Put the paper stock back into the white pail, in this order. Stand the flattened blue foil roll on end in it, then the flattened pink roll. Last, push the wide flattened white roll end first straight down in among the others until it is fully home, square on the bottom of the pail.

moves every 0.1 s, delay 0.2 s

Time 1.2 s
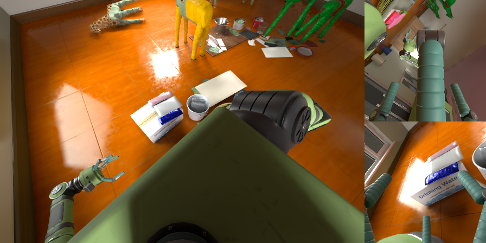C564 R526658321428520566569512572102e596584296 L423651271582510557447476581102e419611195 E457564

hold
R498498502 L501498502500501501500
R494494506499501500500 L502496504501501504500
R487486514497503501500 L504491509502503508500
R480477523495504501500 L507487514503505512500
R474470530494505502500 L509482519503507516500
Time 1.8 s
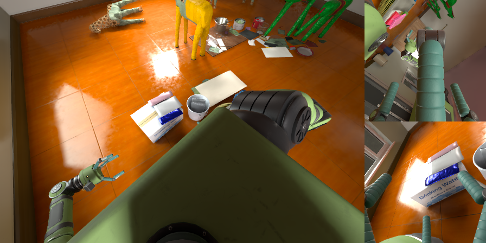C564 R525657323428520567569512571102e596584297 L424650272582512556448473581102e419611194 E457564

R471466533494505502500 L511480522504507518500
R469465534493506502500 L511478523504507519500
R468464535493506502500 L511478523505508519500
R467464536493506502500 L510478523504508519500
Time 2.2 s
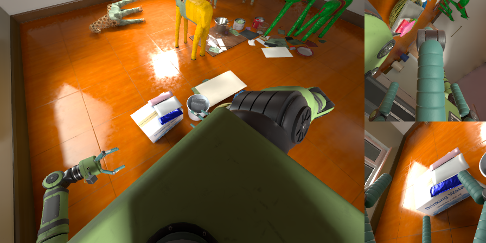C564 R515646334432524570574519565102e597579304 L427644279582526550462461584102e417610194 E457564

R468464536493506502500 L510478523504508519500
R468464536493506501500 L511478523504508519500
R468464535493506501500 L511478523505508519500
R468464535493506502500 L511478524505508519500
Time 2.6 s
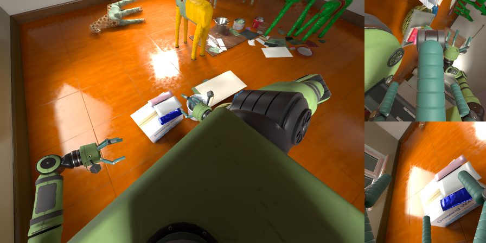C564 R503633347437529572578526557102e594574312 L431635288578544543482449584102e413608198 E457564

R469464535493506502500 L510478524505507519500
R469465536493506502500 L510478524504508519500
R469465536493506502500 L510478523504508520500
R469465536493506502500 L510478523504508520500
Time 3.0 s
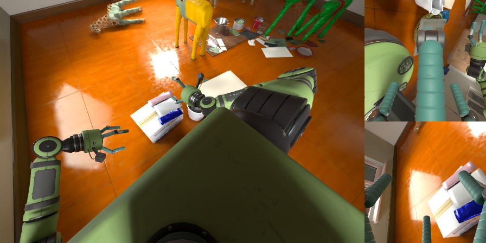C564 R491619360443534574581532548102e589573319 L435627297569560539504442582102e409605206 E457564

R469465535493506502500 L510478523505507519500
R468465535493506502500 L509477524505508519500
R468465535492506502500 L509477524504508519500
R469465534493506502500 L509477524504508519500
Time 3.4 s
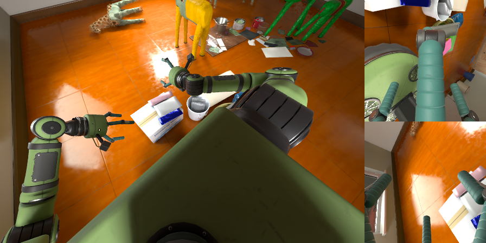C564 R479606374448539576584538538102e580578326 L439619305556574536527442577102e406600217 E457564

R470466531493505501500 L510478524504508519500
R475472525495504501500 L510477524505508519500
R482479518496503501500 L510477524504507520500
R491489511 L509477524504507520500
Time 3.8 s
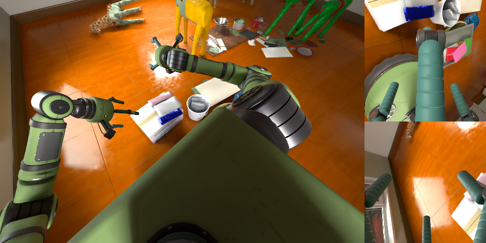C564 R468593386453546575586543528102e564583333 L443611314540585535549448570102e406593230 E457564

L510477524504508519500
R499499501 L509476524505508519500
L510476524505508519500
L509477523505508519500
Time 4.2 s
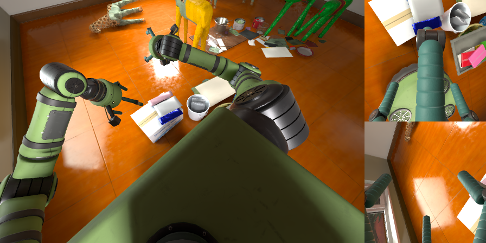C564 R464589390454547575586544525102e556583337 L446602323522590537567459562102e407583244 E457564

L509479522504507518500
L507482518503506515500
L505486513502504510500
L502492507502502506500
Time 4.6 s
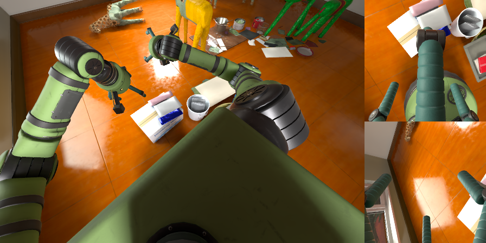C564 R464589390454547575586544525102e556583337 L449594332503591541581474553102e412573255 E457564

L501497503
hold
hold
hold
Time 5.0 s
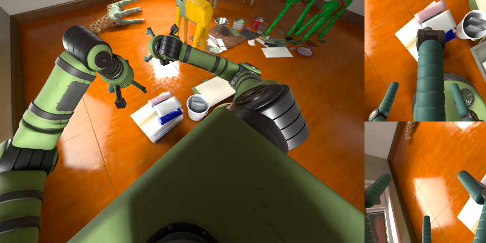C564 R464589390454547575586544525102e556583337 L450591335497591542584479550102e414568259 E457564

hold
R500502500 L500502500
R500506500e499507500 L500506500e499505500
R500511500e499512500 L500511500e499510500
R500516501e499517500 L499516500e499515500
R500518501e500519500 L500519500e500519500
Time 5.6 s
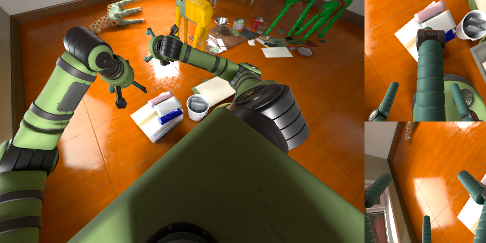C564 R464590390454547575586544525102e557584337 L450592335498590543584479550102e414569259 E457564

R500523500e500522500 L500523500e500523500
R500527500e500525499 L500527500e500526500
R500530500e501526499 L500529500e500527499
R500528500e500526499 L500528500e500526499
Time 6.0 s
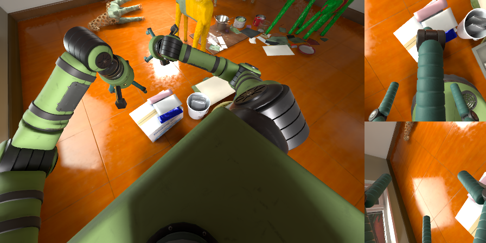C564 R464590391454547575586544525102e556584337 L450592335498590542584479550102e413569260 E457564

R500525500e500525500 L500525500e500525500
R500525500e500525500 L500525500e500525500
R500525500e500525500 L500525500e500525500
R500525500e500525500 L500525500e500525500
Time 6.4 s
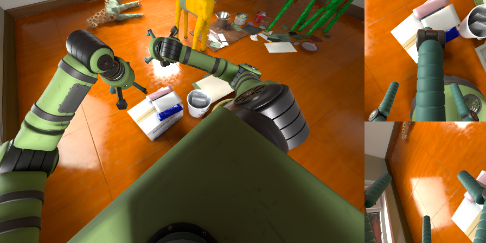C563 R464592392454547575586544525102e556585338 L450593337498591542584479550102e413570261 E457564

R500525500e500525500 L500525500e500525500
R500524500e500525500 L500524500e500524500
R500525500e500525500 L500525500e500524500
R500524500e500524500 L500524500e500524500
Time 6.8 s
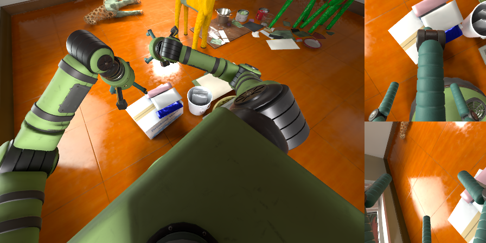C564 R467593392455547576587544524102e559586337 L453595337498590543585479549102e415571261 E457564

R500524500e500524500 L500523500e500524500
R500524500e500524500 L500524500e500524500
R500524500e500524500 L500524500e500524500
R500524500e500524500 L500524500e500524500
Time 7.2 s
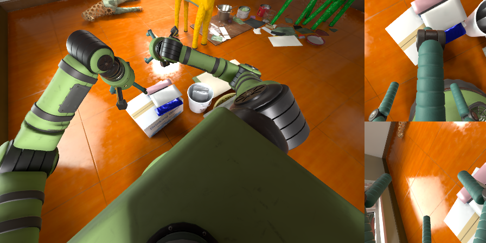C564 R466594393455547576586544524102e558587338 L452596338498590543584479549102e415572262 E457564

R500523500e500523500 L500523500e500523500
R500522500e500523500 L500522500e500523500
R500523500e500523500 L500524500e500523500
R500523500e500523500 L500523500e500523500
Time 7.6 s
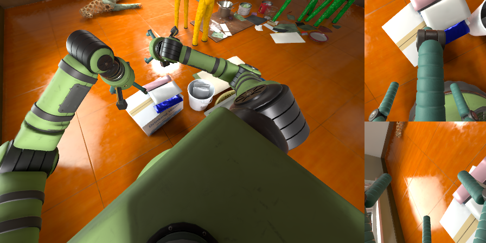C564 R465593390454547575586544525102e558586336 L451594335498590542584479550102e415571259 E457564

R500523500e500523500 L500523500e500523500
R500523500e500523500 L500523500e500523500
R500522500e500523501 L500522500e500523501
R500524500e500524500 L500524500e500524501
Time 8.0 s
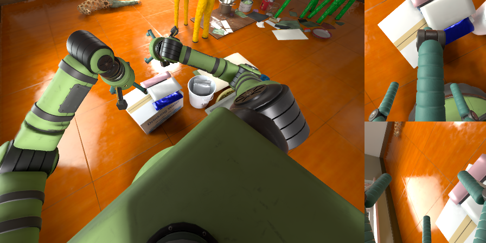C564 R464593391454547575586544525102e556586337 L450595336498590543584479550102e413571260 E457564

R500524500e500524500 L500523500e500524501
R500524500e500524500 L500524500e500524500
R500524500e500524500 L500524500e500524500
R500524500e500524500 L500524500e500524500
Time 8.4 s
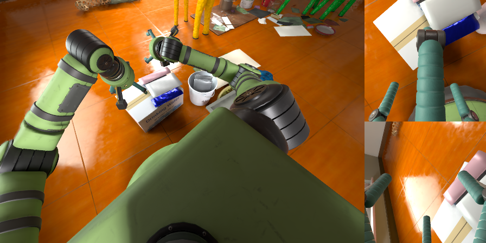C564 R464593392454547575586544525102e556586338 L450595337498590542584479550102e413571261 E457564

R500524500e500524500 L500525500e500524500
R500524500e500524500 L500525500e500524500
R500523500e500524500 L500523500e500523501
R500520500e499523501 L500519500e500522501
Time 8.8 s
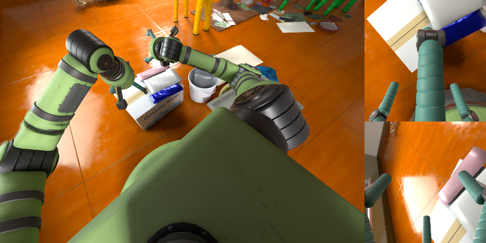C563 R462591389455547576587544524102e554584334 L448593334498590543585479549102e410569258 E457564

R500515500e499519502 L500514500e501518502
R500509500e499513501 L500510500
R500505500
hold
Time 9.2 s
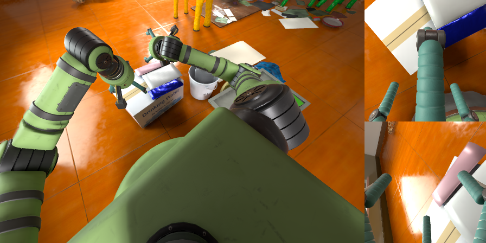C564 R464591392455547576586544524102e555584337 L449592336498590543585479549102e412569261 E457564

hold
R500501500
hold
L500501500
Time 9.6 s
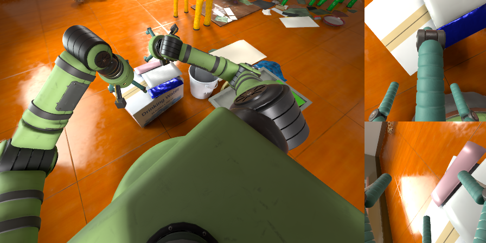C564 R465591391454547575586544526102e557585338 L451592336497590543584479550102e415570260 E457564

hold
E500488
E500462
E500431
E500413
E500417
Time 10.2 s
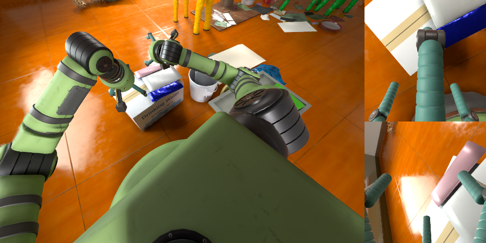C562 R463593391454547575586544525102e555587337 L449594335498590543584479550102e413571260 E457561

E500442
hold
hold
hold
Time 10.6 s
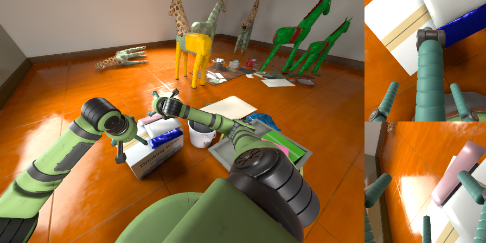C543 R461594385454547575586544526102e553588332 L447595330497590542584479550102e411572254 E457542

hold
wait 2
R497502498497501501500 L500495498
R494505496494502501491 L500489495
R489509493489503502500 L500479491
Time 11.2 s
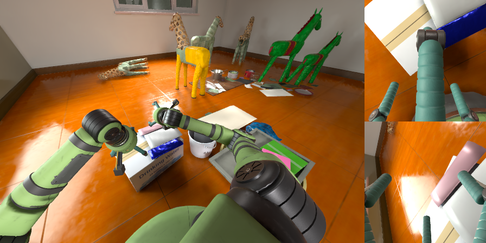C539 R461595384454547575586544525102e553589331 L447597329497590542584479550102e411574253 E457539

R485513490485504503485 L501474488e493484500
R480515487481505503500 L501475489e492481500
R478516486479505503493 L500482491e492482499
R478516485479505504500 L500491495e495489499
